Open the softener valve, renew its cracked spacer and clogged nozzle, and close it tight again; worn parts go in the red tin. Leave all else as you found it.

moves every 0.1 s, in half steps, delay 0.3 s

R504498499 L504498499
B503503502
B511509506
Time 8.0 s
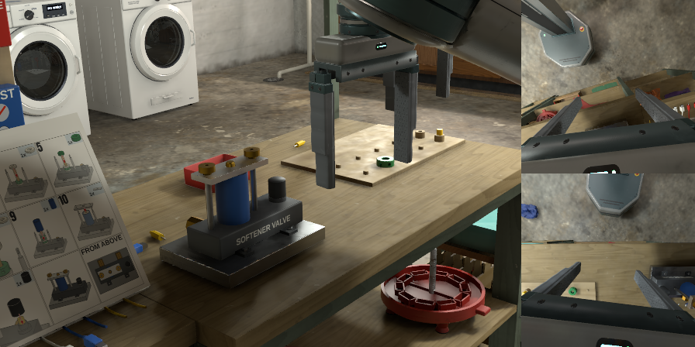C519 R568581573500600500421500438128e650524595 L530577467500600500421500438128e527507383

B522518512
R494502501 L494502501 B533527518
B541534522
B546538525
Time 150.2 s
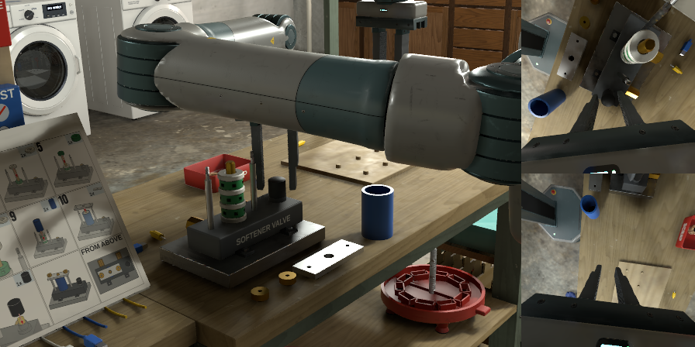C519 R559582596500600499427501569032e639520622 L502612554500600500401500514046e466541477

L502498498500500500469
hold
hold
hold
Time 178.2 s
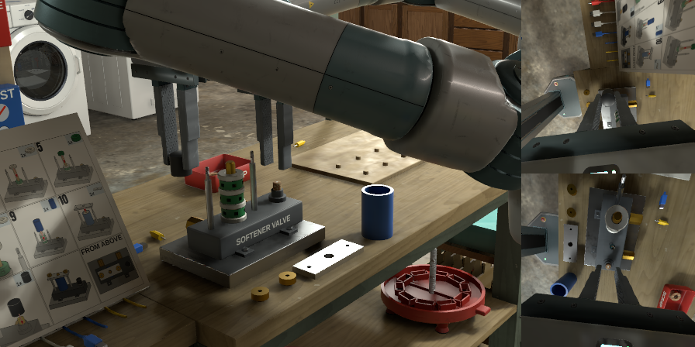C519 R502603554500600500427500569032e575525598 L467583504500600500424500565031e463513419

R504534501
R504520501
hold
hold
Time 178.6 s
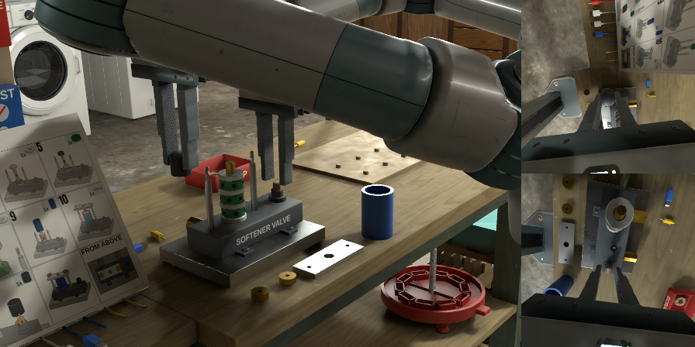C519 R502610554500600500427500568032e574529599 L467583504500600500424500565031e463513419

R502500500500500500468
hold
hold
hold
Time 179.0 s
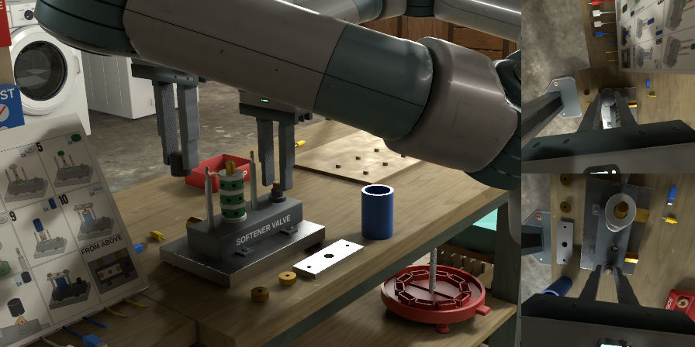C519 R502612555500600500427499568032e574531599 L467583504500600500424500565031e463513419

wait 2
R504478499
R502456500
R501420504500504502500
R497400518500510502500
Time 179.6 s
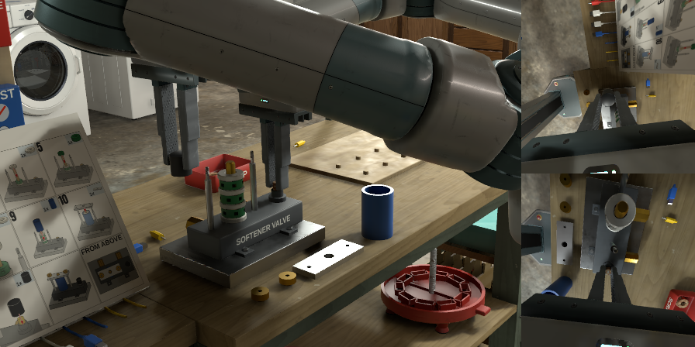C519 R502612555500600500427500568013e574531599 L467583504500600500424500565031e463513419

R486416550499530508500
R473450589499552514500
R463486619499568518500e541498532
R458506637500576522500
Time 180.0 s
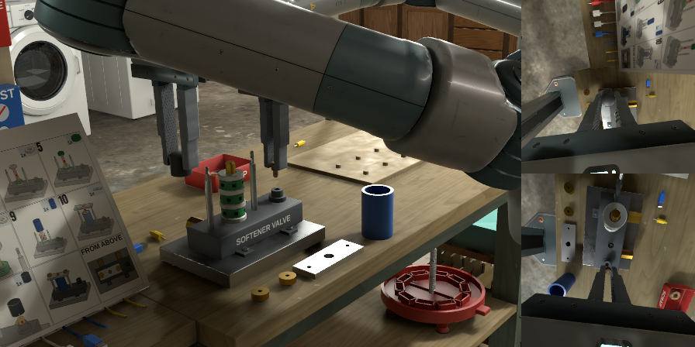C519 R501601556499600500429499570013e575526599 L467583504500600500424500565031e463513419

R457514640500580522500
R457518642500580522500
R457518642500580522500
R457518642501580525500
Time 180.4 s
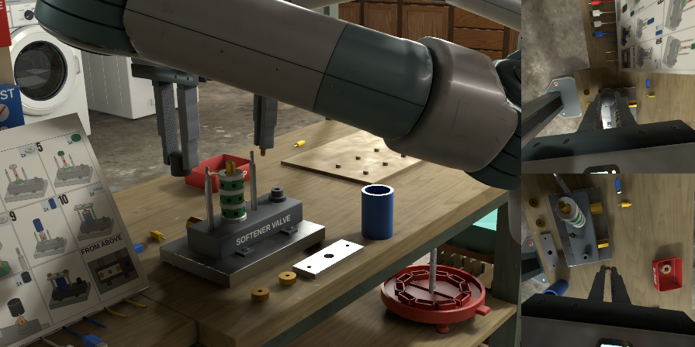C519 R496598573490600501457495590013e581524602 L467583504500600500424500565031e463513419

R456518644501580525500
R458518645501582525500
R458518645501582525500
R458518645502580523500
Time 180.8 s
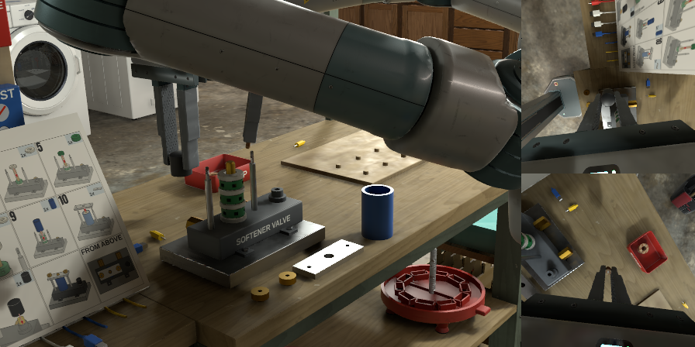C519 R489601595481598507500492600013e585527606 L467583504500600500424500565031e463513419

R461522641502578523500
R463528629502572521500
R475536599501554516500e466536483
R485542560502534511500
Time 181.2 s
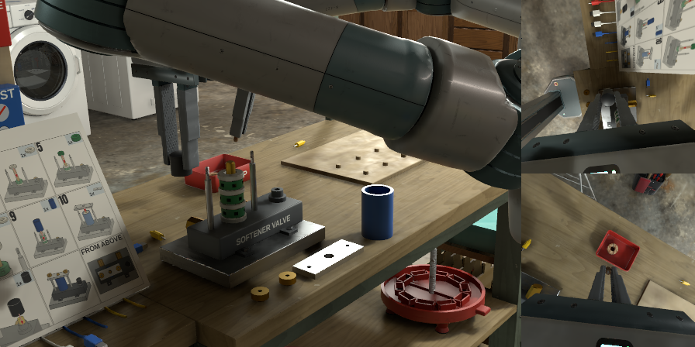C519 R482604618475595517543495590013e585531607 L467583504500600500424500565031e463513419

R495534528
hold
hold
hold
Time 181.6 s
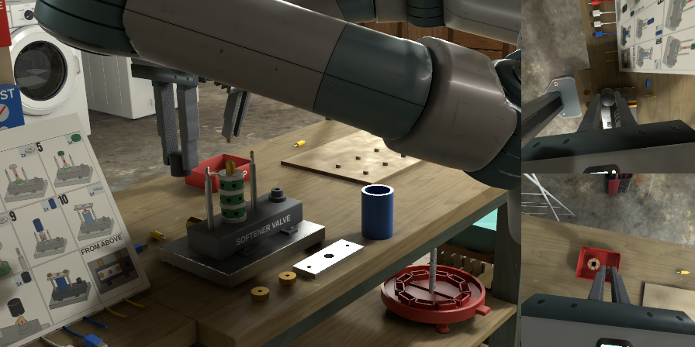C519 R478610633474593525567499574013e581536606 L467583504500600500424500565031e464513419

hold
hold
hold
R504520501500502502500
R504544501
